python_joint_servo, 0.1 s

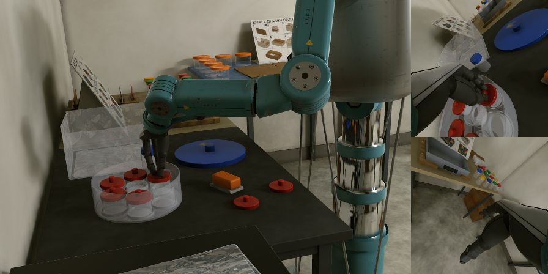R joints -22 44 23 112 49 -59 0, 356 -467 942, 0 0 -100, 100 0 0, 96, tips 15 -12 123, 21 106 124, 4 106 125. L joints -13 31 26 94 63 -66 -52, 338 456 864, 1 0 -100, -90 44 -1, 4, tips 15 -36 125, 25 -56 126, 6 -55 125. Torso joints 425. Base. Camera -341 1220 1262, 55 -78 -31, -83 -56 -6
right.servo_j([-0.391, 0.772, 0.403, 1.953, 0.851, -1.031, -0.001])
right.gripper.move(0.096)
right.move_thumb(0.015, -0.012, 0.123)
right.move_index(0.021, 0.106, 0.124)
right.move_middle(0.004, 0.106, 0.125)
left.servo_j([-0.229, 0.538, 0.452, 1.637, 1.095, -1.151, -0.904])
left.gripper.move(0.004)
left.move_thumb(0.015, -0.036, 0.125)
left.move_index(0.025, -0.056, 0.126)
left.move_middle(0.006, -0.055, 0.125)
torso.move(0.425)
base.move(0.000, 0.000, 0.000)

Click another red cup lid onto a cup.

right.servo_j([-0.383, 0.774, 0.397, 1.954, 0.844, -1.037, 0.006])
left.servo_j([-0.214, 0.529, 0.434, 1.587, 1.093, -1.128, -0.938])
left.gripper.move(0.000)
left.move_thumb(0.016, -0.048, 0.122)
left.move_index(0.022, -0.049, 0.123)
left.move_middle(0.006, -0.050, 0.123)
